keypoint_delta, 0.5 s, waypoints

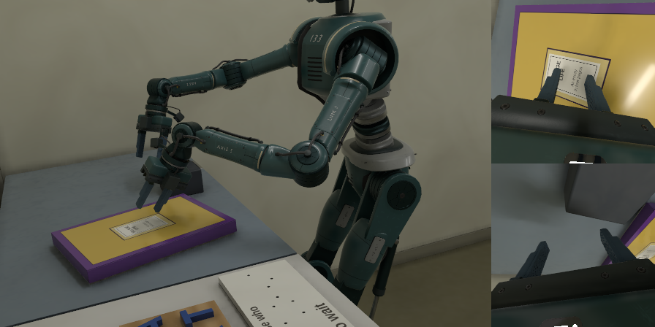R -337 446 1664, -23 93 -30, 77 -1 -64, 85. L -285 479 1312, -57 82 4, 73 48 50, 41. Base. Camera 1385, -3 29 96, 100 9 0

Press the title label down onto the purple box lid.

R500500500 L564430476522515515480487486
